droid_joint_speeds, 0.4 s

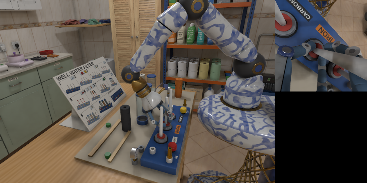R joints -30 42 -7 101 13 73 -92, 348 174 885, -58 -10 -81, -26 96 7, 22, tips 0 -21 147, 14 8 145, -16 13 146. Torso joints 542. Base. Camera 215 794 1308, 35 -84 -41, -93 -37 -4

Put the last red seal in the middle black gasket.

[0.00, 0.00, 0.00, 0.00, 0.00, 0.00, 0.00, 0.86, 0.000, -0.010, 0.002, 0.006, 0.004, 0.001, -0.010, 0.005, 0.001, 0.000, 0.000, 0.000, 0.000]
